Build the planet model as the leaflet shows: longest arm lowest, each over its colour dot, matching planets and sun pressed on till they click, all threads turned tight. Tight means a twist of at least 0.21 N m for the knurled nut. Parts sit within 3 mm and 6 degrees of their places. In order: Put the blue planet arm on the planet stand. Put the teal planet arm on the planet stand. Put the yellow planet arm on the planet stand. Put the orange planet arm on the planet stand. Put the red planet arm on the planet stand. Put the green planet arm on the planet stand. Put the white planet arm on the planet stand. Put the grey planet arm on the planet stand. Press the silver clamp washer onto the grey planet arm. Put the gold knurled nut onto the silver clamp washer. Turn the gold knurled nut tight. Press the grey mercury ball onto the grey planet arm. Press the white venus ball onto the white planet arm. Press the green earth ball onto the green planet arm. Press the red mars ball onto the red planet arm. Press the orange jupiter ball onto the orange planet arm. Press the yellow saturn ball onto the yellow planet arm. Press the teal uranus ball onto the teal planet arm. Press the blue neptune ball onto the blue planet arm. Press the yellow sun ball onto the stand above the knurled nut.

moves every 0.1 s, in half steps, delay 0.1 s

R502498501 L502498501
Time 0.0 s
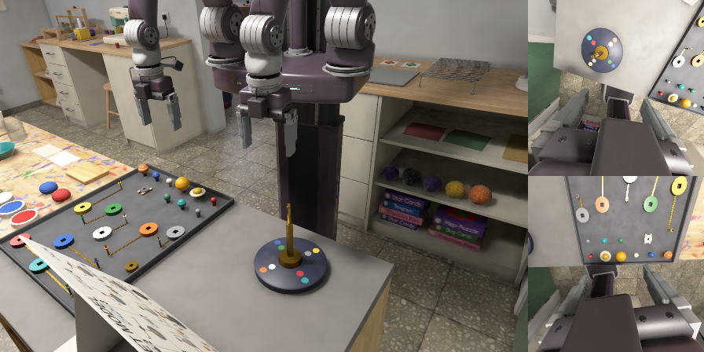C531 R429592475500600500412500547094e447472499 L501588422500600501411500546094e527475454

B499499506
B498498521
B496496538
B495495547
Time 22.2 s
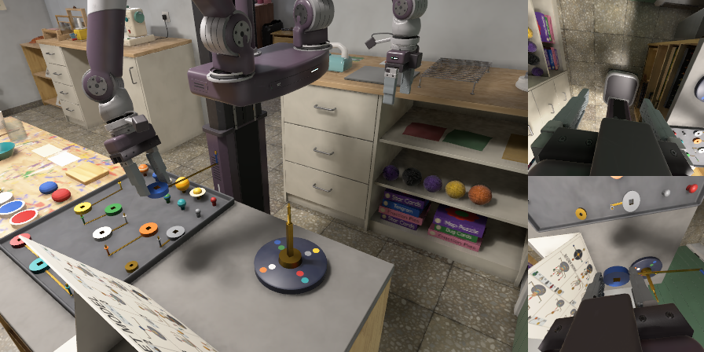C531 R445602411533593483546500589046e446488445 L591588491499600501433500426094e567475525

R632496478500428498500
R630496478500426498500
R630498478500426498500
R627498481500428498500
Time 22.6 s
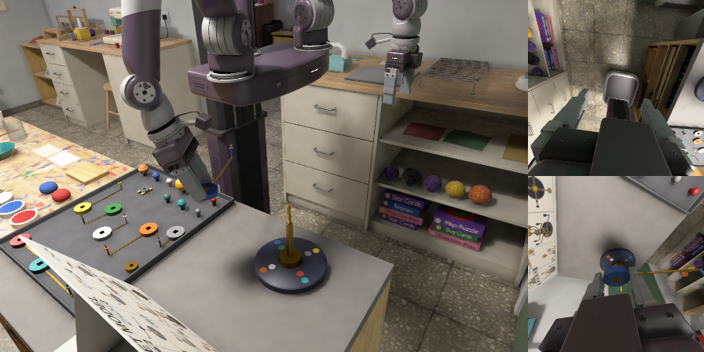C531 R472603407537593502495499600046e463489435 L591588492499600501433500426094e567475525

R617496481500434498500
R603496484499440496500
R575496489499456496500
R548498495500472498500
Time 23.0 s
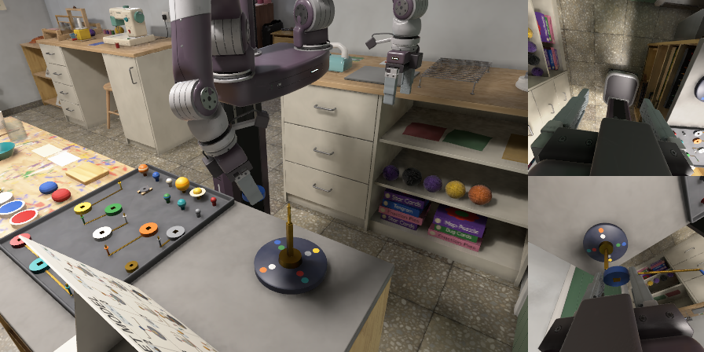C531 R495603403533593519452499588046e478492429 L591588491499600501433500426094e567475525

R522496499
hold
R500496502
R500498502500498500500
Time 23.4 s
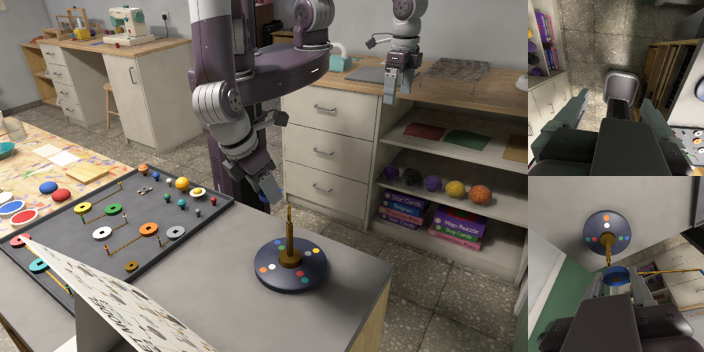C531 R499602402532592521445500584046e480493429 L591588492499600501433500426094e567475525

hold
hold
hold
hold
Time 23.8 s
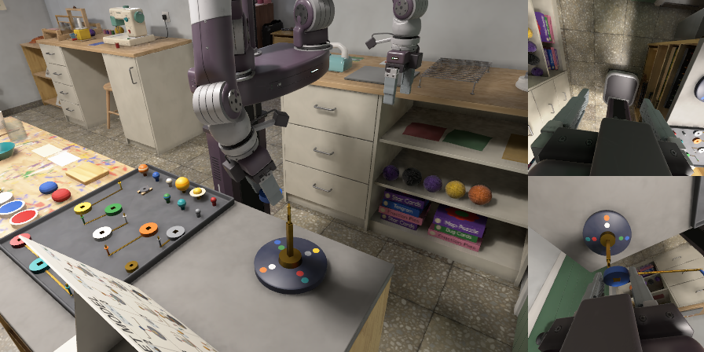C531 R499603402531592521444500583046e480493429 L591588492499600501433500426094e567475525

R499496504
R497496507
hold
hold
R500496502
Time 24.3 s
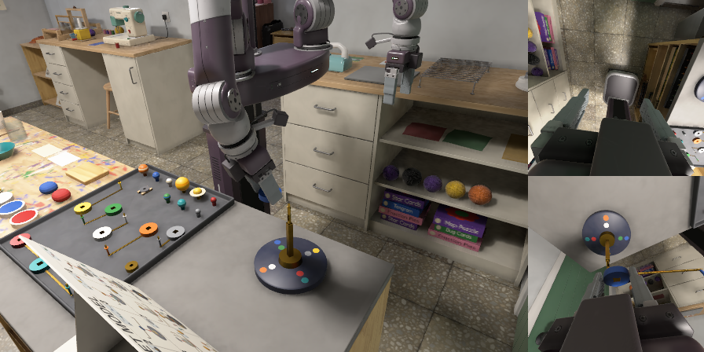C531 R499603402531592521444500583046e480493429 L591588492499600501433500426094e567475525

hold
R507498503
R519498502
R529500501
R537500502
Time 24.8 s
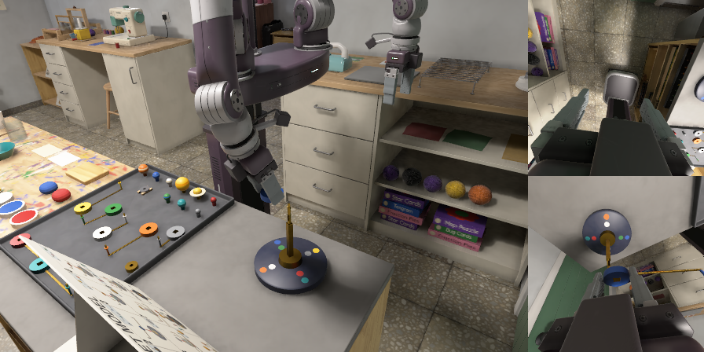C531 R501603402531593521444500583046e482493429 L591588492499600501433500426094e567475525

R535500502
R527500502
R515506503
R505514503
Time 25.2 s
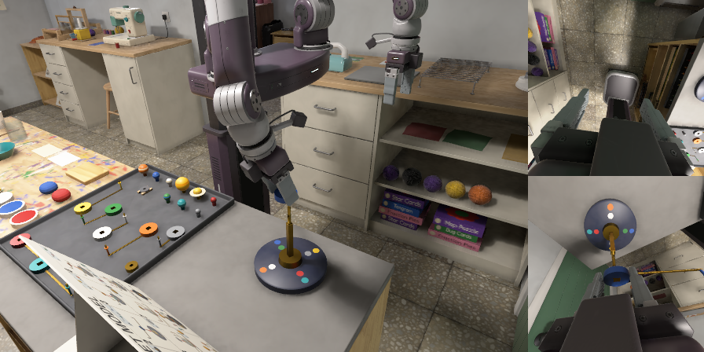C531 R508604402531593521444500583046e486494428 L591588492499600501433500426094e567475525

R501524504
R500532502
R500540502
R499546504
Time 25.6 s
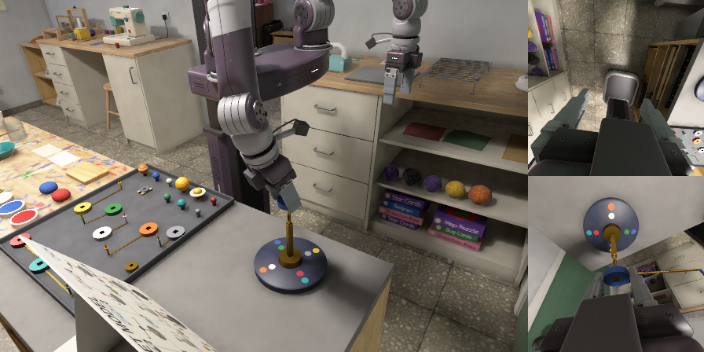C531 R508610402532592522444500583046e486500425 L591588492499600501433500426094e567475525

R499544504
R499536502
R499528502
R499524504
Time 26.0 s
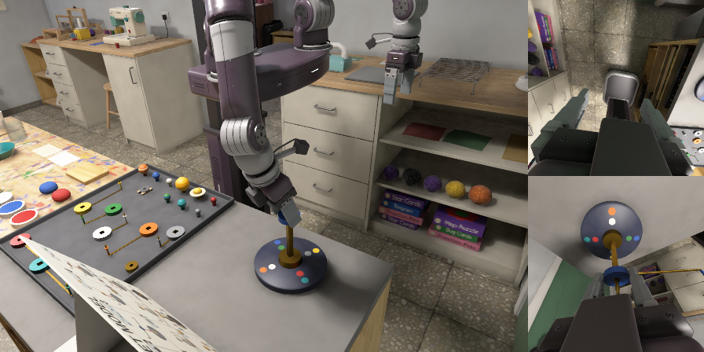C531 R508619402531592522444500583046e486507422 L591588491499600501433500426094e567475525

R500514502
R500506502
hold
R499496504
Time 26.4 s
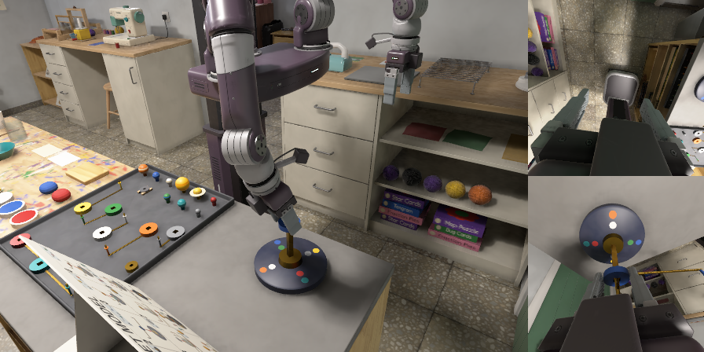C531 R508623402532592521444500583046e487509421 L591588492499600501433500426094e567475525

hold
R499508504
R499528504
R499548504
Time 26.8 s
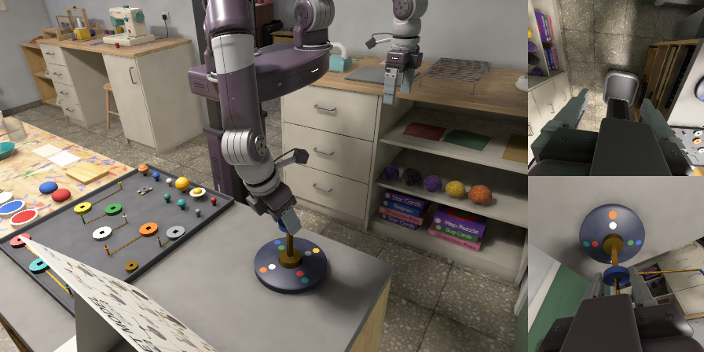C531 R508624402532593521444500583046e487511421 L591588492499600501433500426094e567475525

R499560504
R499564504
R499562504
R499552504
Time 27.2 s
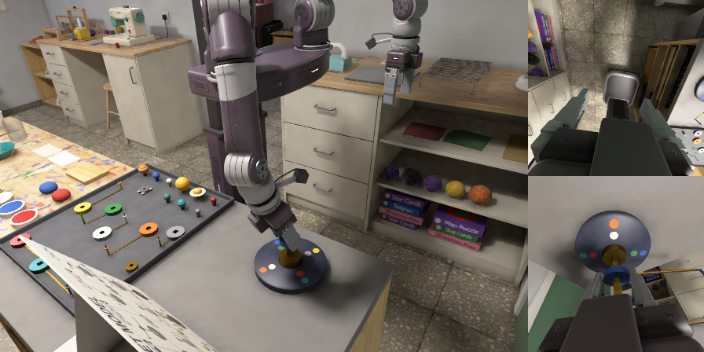C531 R508637401532592521444500583046e487523417 L591588491499600501433500426094e567475525

R499536504
R499518504
R499506504500500500500
hold
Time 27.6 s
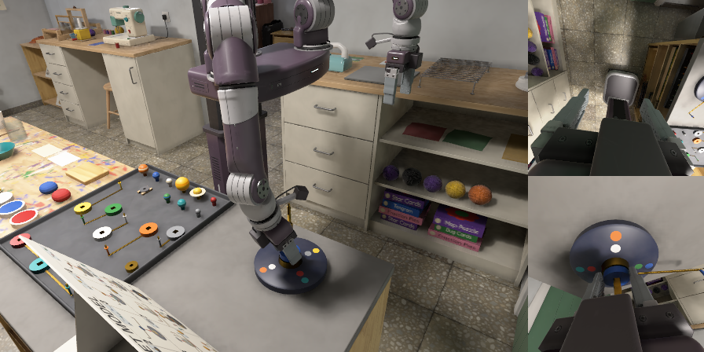C531 R508644401532592521444500583046e487528417 L591588491499600501433500426094e567475525

hold
R499498504500500500511
hold
R499498504
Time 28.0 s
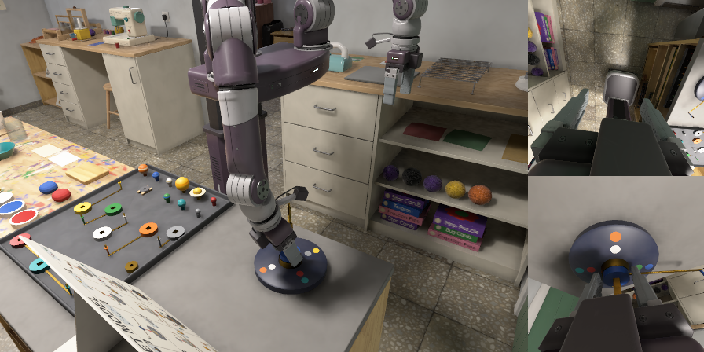C531 R508644402532592521445500583057e487528417 L591588492499600501433500426094e567475525

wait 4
R500498502
hold
hold
R500484500500500500496
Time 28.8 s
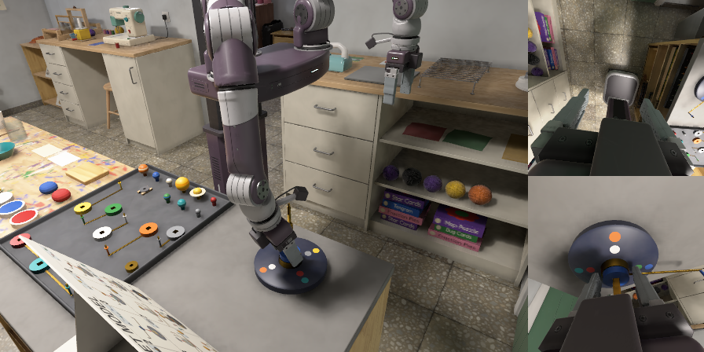C531 R508644402532592521445500583057e487528417 L591588492499600501433500426094e567475525

R498470500500502500500
R482464502498510500500
R460470505500524500500
R428482507500542500500
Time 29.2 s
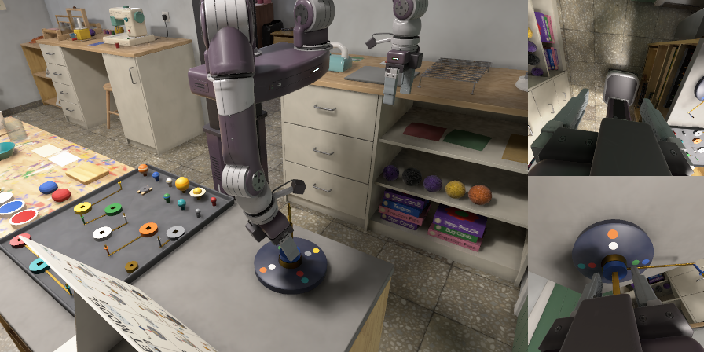C531 R504638402533593518452500588053e483522418 L591588492499600501433500426094e567475525

R399492507500560502500
R377498508500572502500
R366498508500576502500
R364498509501578504500
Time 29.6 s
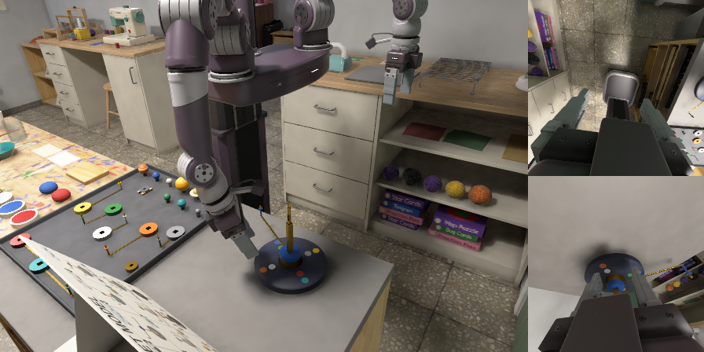C531 R481638402538593501498500600053e463519422 L591588492499600501433500426094e567475525

R363500509501580504500
R362500507501580504500
R360498508501578504500
R358498508501580504500
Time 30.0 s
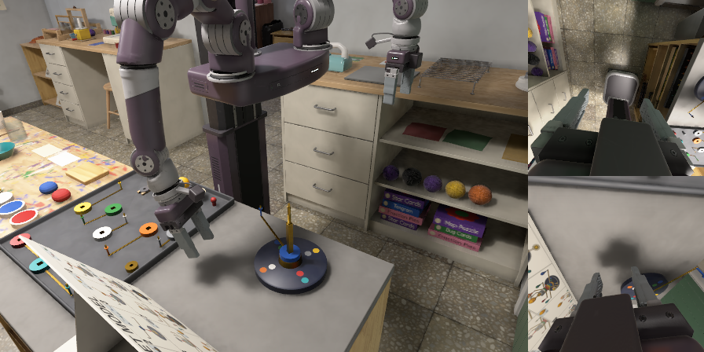C531 R456638403533593483547500588053e448518429 L591588492499600501433500426094e567475525

R358500508500580502500
R356500509500580502500
R357500511503580503500
R357498511503580503500
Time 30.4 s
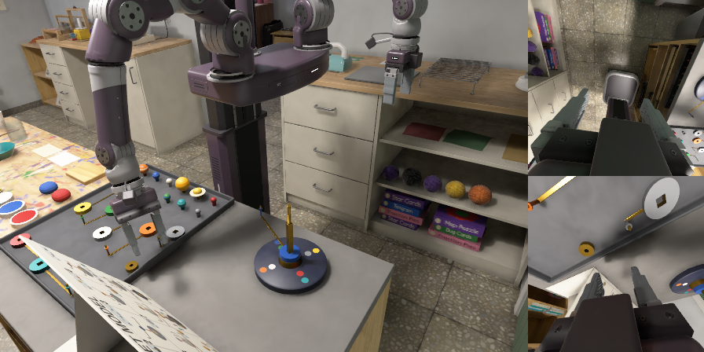C531 R422638405516594468590499543053e429519440 L591588492499600501433500426094e567475525

R355498511503580503500
R355498513500580502500
R357498513500578502500
R360498514502576501500
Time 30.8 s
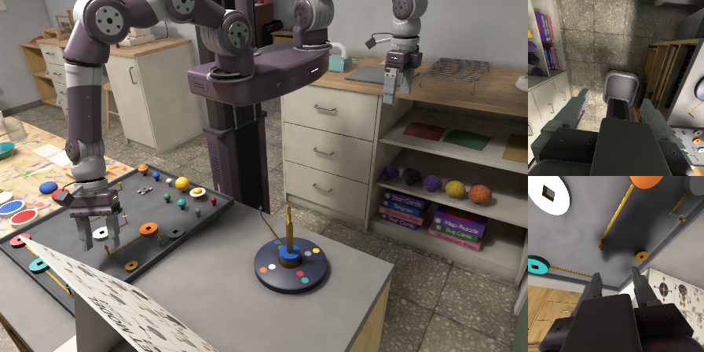C531 R393638408497594466599499487053e418522445 L591588492499600501433500426094e567475525

R365498513503574503500
R377500510501568504500
R391500509500562502500
R410504509500552502500
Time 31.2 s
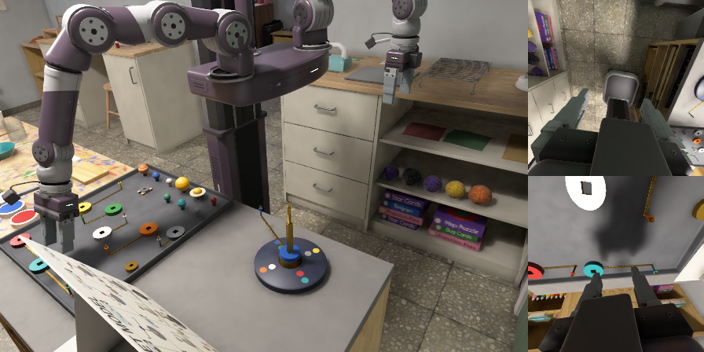C531 R367638410482595473582499442053e411527447 L591588492499600501433500426094e567475525

R434514507500540502500
R460516505500524502500
R482510504
hold
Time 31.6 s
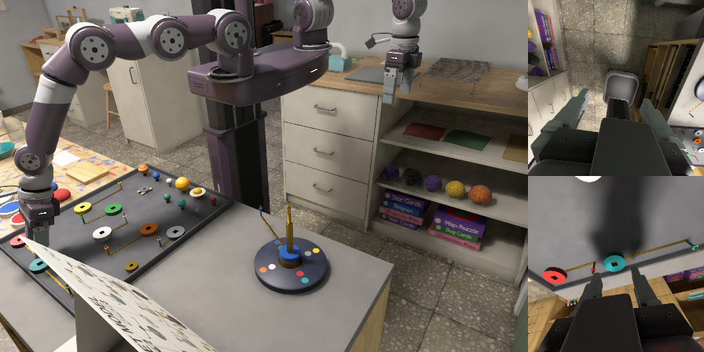C531 R357641411477595478569499428053e410535448 L591588492499600501433500426094e567475525

R500498500500502502500
hold
hold
R502498501
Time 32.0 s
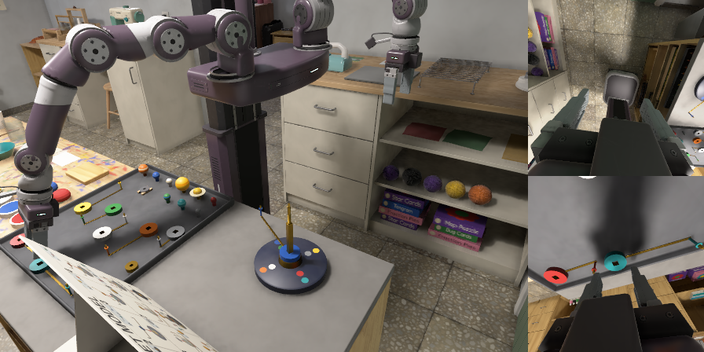C531 R357641411476595478568500427053e410535448 L591588492499600501433500426094e567475525

R502504501
R504514499
R506524499
R504528499
R502528500
